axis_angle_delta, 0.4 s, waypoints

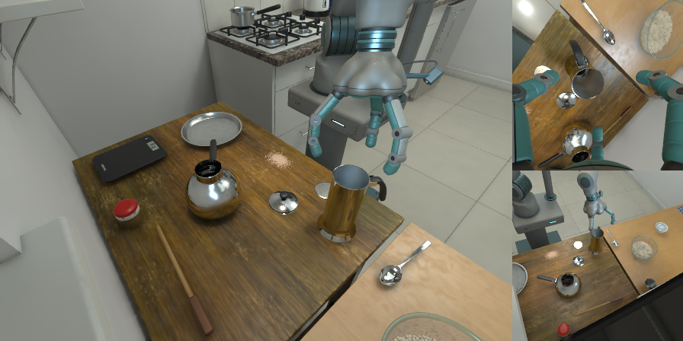R 409 348 1015, 22 23 -95, 95 18 26, 140, tips 0 -80 179, 69 40 179, -69 40 179. Camera 811 539 1345, -44 -58 -68, -77 63 -4

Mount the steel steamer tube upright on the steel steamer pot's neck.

position: -0.1 0.1 -0.5; rotation: -0.82 -0.50 -0.26 1.3; gripper: 14.1; thumb: 0.0 0.0 0.0; index: 0.1 0.0 0.0; middle: -0.1 0.0 0.0
